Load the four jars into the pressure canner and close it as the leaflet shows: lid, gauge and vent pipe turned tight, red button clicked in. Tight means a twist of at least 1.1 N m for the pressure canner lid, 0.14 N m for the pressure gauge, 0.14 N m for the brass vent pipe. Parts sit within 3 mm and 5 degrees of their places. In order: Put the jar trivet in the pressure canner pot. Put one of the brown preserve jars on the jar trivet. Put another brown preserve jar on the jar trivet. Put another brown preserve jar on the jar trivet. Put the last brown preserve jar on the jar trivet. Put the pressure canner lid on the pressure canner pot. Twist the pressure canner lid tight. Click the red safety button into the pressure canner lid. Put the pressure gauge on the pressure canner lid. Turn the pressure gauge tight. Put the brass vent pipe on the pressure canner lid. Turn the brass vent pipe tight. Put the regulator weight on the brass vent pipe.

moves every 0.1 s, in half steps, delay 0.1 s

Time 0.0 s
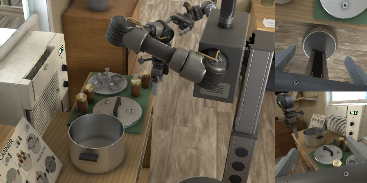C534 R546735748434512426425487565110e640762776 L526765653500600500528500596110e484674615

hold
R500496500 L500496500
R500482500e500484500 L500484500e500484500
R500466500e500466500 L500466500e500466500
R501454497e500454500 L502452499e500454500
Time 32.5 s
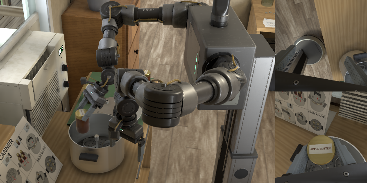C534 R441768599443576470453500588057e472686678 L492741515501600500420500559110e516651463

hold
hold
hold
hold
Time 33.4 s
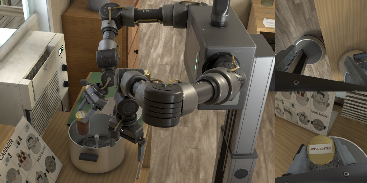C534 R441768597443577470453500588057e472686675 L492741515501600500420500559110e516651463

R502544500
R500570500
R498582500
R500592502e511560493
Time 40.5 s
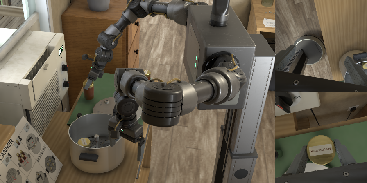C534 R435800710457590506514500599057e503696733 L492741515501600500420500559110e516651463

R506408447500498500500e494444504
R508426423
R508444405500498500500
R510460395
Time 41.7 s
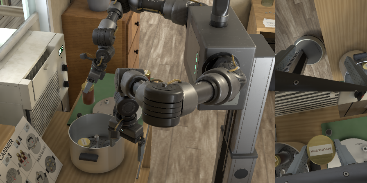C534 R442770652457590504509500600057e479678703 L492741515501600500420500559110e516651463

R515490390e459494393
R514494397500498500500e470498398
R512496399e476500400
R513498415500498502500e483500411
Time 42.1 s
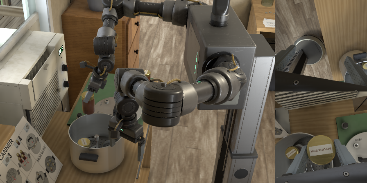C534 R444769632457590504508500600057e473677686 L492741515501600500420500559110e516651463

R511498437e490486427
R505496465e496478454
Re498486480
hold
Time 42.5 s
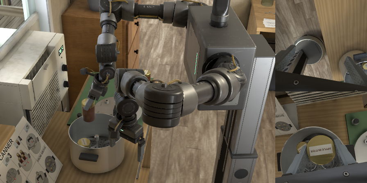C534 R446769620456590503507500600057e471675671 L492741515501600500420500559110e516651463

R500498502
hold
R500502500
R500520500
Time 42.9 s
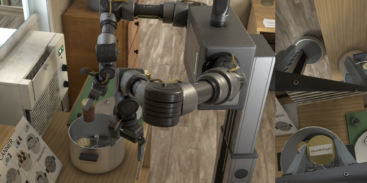C534 R445769621456590503507500600057e471675670 L492741515501600500420500559110e516651463

R500542500
R500566500
R500582500
R502592502e505566492
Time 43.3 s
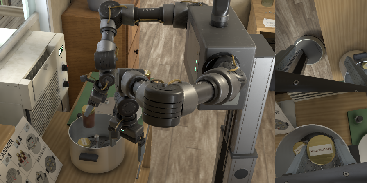C534 R445780621456590503508500600057e471682670 L492741515500600500420500559110e516651463

R502592500e507564491
R502582500e509560491
R504572500e509552493
R502552500
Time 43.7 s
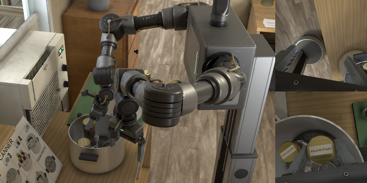C534 R445798621456590504507500600057e473696668 L492741515501600500420500559110e516651463

R502538500
R500528500
R502520500
R502510500
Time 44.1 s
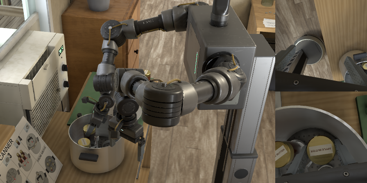C534 R445807621456590503508500600057e474703666 L492741515501600500420500559110e516651463

hold
hold
hold
R500502500500500500514
hold
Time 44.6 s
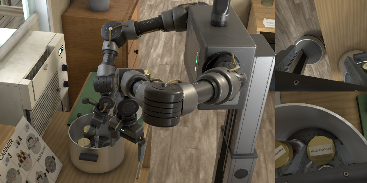C534 R445807621456590503507500600057e474704666 L492741515500600500420500559110e516651463

hold
hold
R500496500
R500476500
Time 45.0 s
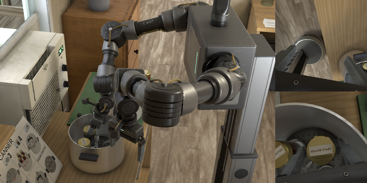C534 R445808621456590503507500600071e474704666 L492741515501600500420500559110e515651463

R500450502
R502424504
R496410506e487432513
R467422509500502504500
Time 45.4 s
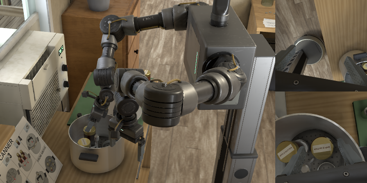C534 R445796621456590503507500600071e473698668 L492741515501600500420500559110e515651463

R437446515503502508500
R425470542503504512500
R434486574501506516500
R462494599501508518500
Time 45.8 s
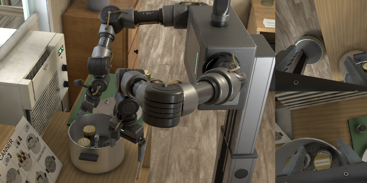C534 R433786627450586505509499600071e472688672 L492741515500600500420500559110e516651463

R491496611501506516500e515490587
R513496613501506512500e522492597
R525498610501506510500e533508612
R533500608501504508500e545512611
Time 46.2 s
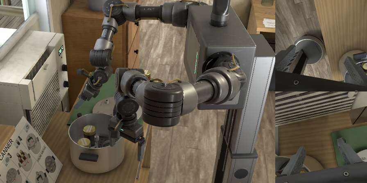C534 R432785650442581508514500599071e475687690 L492741515500600500420500559110e516651463

R537502607500504504500e556514616
R539502605500504502500e563512611
R542502603500504502500e569508607
R548502602500504502500e579506604
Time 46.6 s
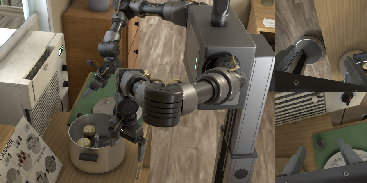C534 R439785672440579511517500599071e486690713 L492741515501600500420500559110e516651463

R552504598500504500500e588510599
R556504596500504500500
R560506595500504498500e603508586
R562504593500504498500e609506577
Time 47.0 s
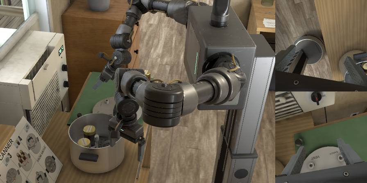C534 R452786695440579513521500598071e509691739 L492741515501600500420500559110e516651463

R568506591500504498500e608498569
R573506584498504500500
R579508580498504498500
R584506571500504498500
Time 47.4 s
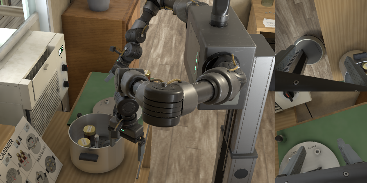C534 R465787711441580514523500597071e526691749 L492741515501600500420500559110e516651463

R592508565500504498500
R597508552498504498500
R603510538498504496500
R606512518500504496500
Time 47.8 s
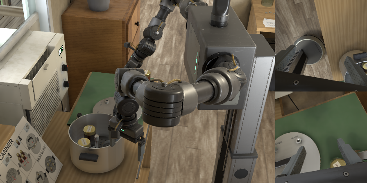C534 R485789724444581515526500596071e547688756 L492741515501600500420500559110e516651463

R600516500
R580526496500502498500
R554536498500502498500
R518540503500502498500e488526495
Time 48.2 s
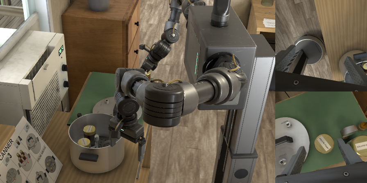C534 R505794724446583516528500596071e554689757 L492741515500600500420500559110e516651463

R495536508
R493522507
R494506502
hold
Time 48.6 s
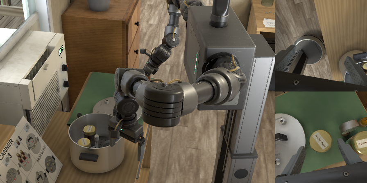C534 R504799725447583516529500596071e553692757 L492741515500600500420500559110e516651463

hold
hold
R490514503
R482526505
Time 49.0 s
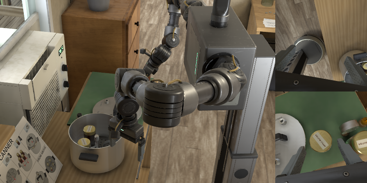C534 R504799725447583517529499596071e553692757 L492741515500600500420500559110e516651463

R478532504
R482530503
R484526503
R490518505
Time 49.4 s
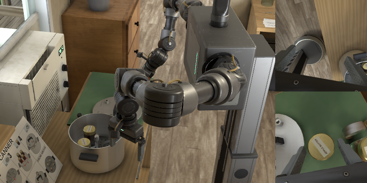C534 R500806726446583516529500596071e548696755 L492741515501600500420500559110e516651463

R494508502
hold
R500500500
R500500500498500500460
R500500500498500500460
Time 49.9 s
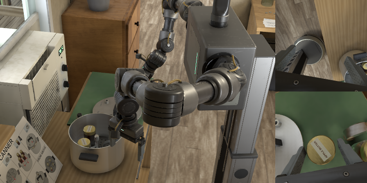C534 R499808727446583516529500596071e547698755 L492741515500600500420500559110e516651463

R500498500500500500460
R500500500500500500460
R500500500500500500490
R500500500500500500490
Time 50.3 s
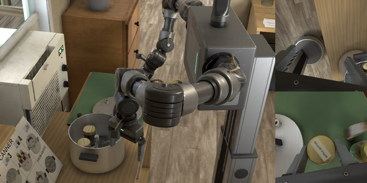C534 R499808727447583516529500596057e547698755 L492741515500600500420500559110e516651463

R500496500500500500490
R498478502
R493454507500498500500
R470440525500490500500
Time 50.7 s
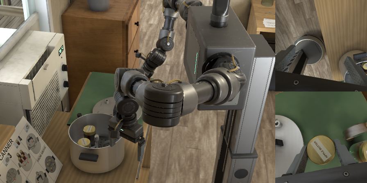C534 R498805727447583516529500596057e548696755 L492741515501600500420500559110e516651463

R449434540500484502500
R433426536500476502500
R427422516500468500500
R424430478500462500500
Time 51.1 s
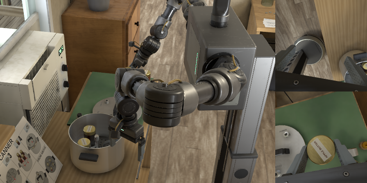C534 R487791734445583508515500599057e556686758 L492741515500600500420500559110e516651463

R427446442502462502500
R429462415500466502500
R434472405500470500500
R442478398500470500500
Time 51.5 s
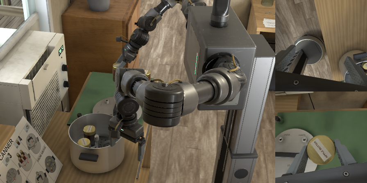C534 R472781721445583494489500599057e553685757 L492741515500600500420500559110e516651463

R450480398500472500500
R455480395498472502500
R459480393498472502500e423512472
R463480391500472500500e421514468
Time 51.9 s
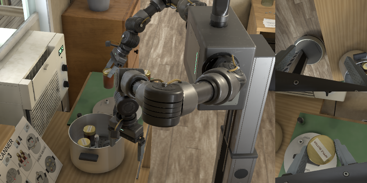C534 R462778700447583482469500595057e539690754 L492741515501600500420500559110e516651463

R465480390500474500500e419512462
R469482388500474500500
R471478388500474502500
R477480388500472500500
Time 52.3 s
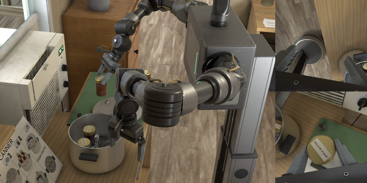C534 R454774677451583472451500587057e522692747 L492741515501600500420500559110e515651463

R481480389500472500500
R483480387500472500500
R487482385498472500500e427500436
R489484385498472500500e428496432
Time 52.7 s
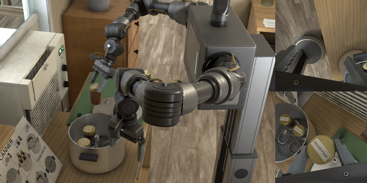C534 R450771653458583463434500575057e505694735 L492741515500600500420500559110e516651463

R493486386500470502500
R499490386500470502500
R501492386500470500500
R505494385500468500500
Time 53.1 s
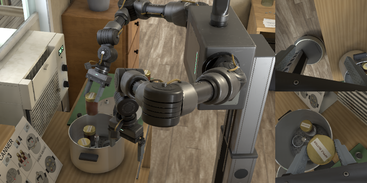C534 R448769629467583455420500560057e491694720 L492741515501600500420500559110e516651463

R511496387500466500500
R521496386498464500500
R531496391498462500500e463496417
R551496408500460502500
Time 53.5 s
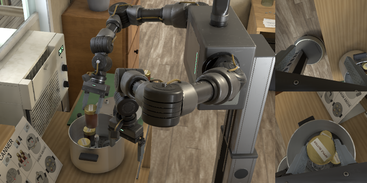C534 R451768605480583448407501537057e481696702 L492741515501600500420500559110e516651463

R567496430500462502500
R567498460500472500500
R551498486498482500500
R528498500
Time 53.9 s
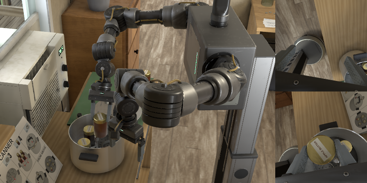C534 R464768592492583445401500514057e476696690 L492741515501600500420500559110e516651463

R510498503
hold
hold
hold
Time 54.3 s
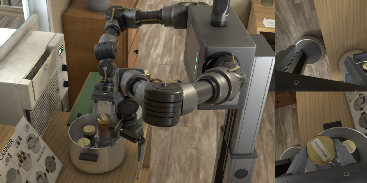C534 R466768592493583444401500512057e477696691 L492741515501600500420500559110e516651463

R500520500
R500544500
R502570502
R500584502
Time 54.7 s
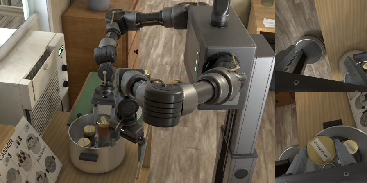C534 R466774592493583444401500512057e477699690 L492741515500600500420500559110e516651463

R500594500
R500592500500500500500
R502582502
R502570502
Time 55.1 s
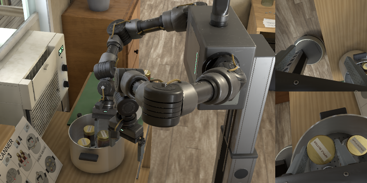C534 R465794592493583444401500512057e480712688 L492741515501600500420500559110e516651463

R502554502
R502538502
R502528500
R500520500
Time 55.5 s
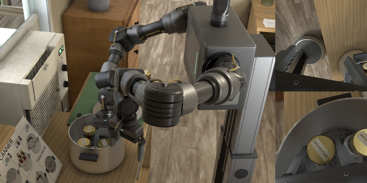C534 R466805592493583444401500512057e483720686 L492741515501600500420500559110e516651463

R500512502
hold
hold
R502502500502500500514
hold
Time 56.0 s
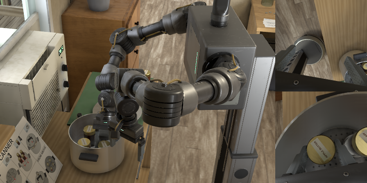C534 R466807592493583444401500512057e484721685 L492741515500600500420500559110e516651463

hold
hold
hold
hold
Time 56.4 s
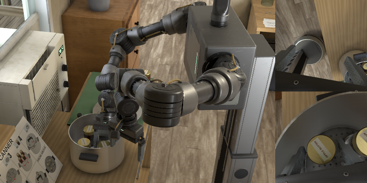C534 R466808592493583445401500512071e484721685 L492741515501600500420500559110e516651463

R500486504
R501464510
R501438512
R501412510498502500500e482442528
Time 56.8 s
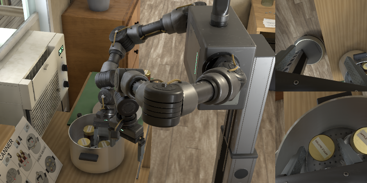C534 R466803593493583445401500512071e483719686 L492741515501600500420500559110e516651463

R483412509498508500500
R451430510498518500500
R430458528498530500500
R424480558496542500500
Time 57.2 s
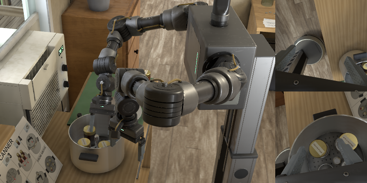C534 R460787595487582444402499522071e480709691 L492741515500600500420500559110e516651463

R439492587494546500500
R460496606494544502500
R479496614496542502500
R491496615498540502500
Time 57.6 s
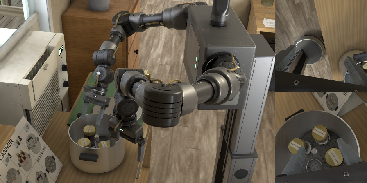C534 R448785614470580449414500551071e485708704 L492741515501600500420500559110e516651463

R497496613498536502500
R503500614498534502500
R505500616498534502500e560486575
R509500616500532500500
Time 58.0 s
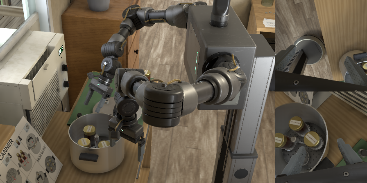C534 R448784641455579459433500574071e500707726 L492741515501600500420500559110e516651463

R513500613500530500500
R519502615500530500500
R523502612500530502500
R523500612500528502500
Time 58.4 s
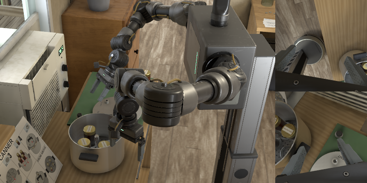C534 R451784662448579468448500586071e511704736 L492741515501600500420500559110e516651463

R527502612500528500500
R529502612500528498500
R535502610500526498500
R539502609502528498500
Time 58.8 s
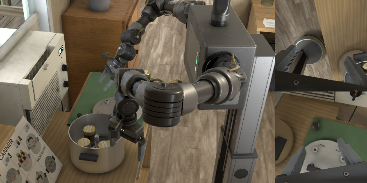C534 R457785686443579479467500594071e526700747 L492741515501600500420500559110e516651463

R543504607502528496500
R547504607502528496500
R551504606502528494500
R555504604501528492500
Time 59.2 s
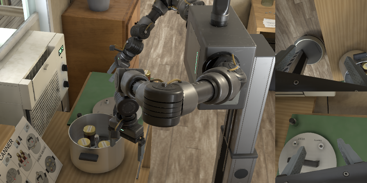C534 R467785708442581492486500599071e540693754 L492741515501600500420500559110e516651463

R558506600501528492500
R564506597501530490500
R570506591499530488500
R575508588499532488500
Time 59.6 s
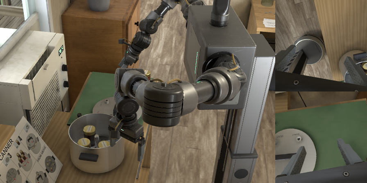C534 R479786729447585504507500600071e552686757 L492741515501600500420500559110e516651463

R585508581497534486500
R592508571497534484500e546472504 Le500502500
R601512552495536482500
R606514525494536480500
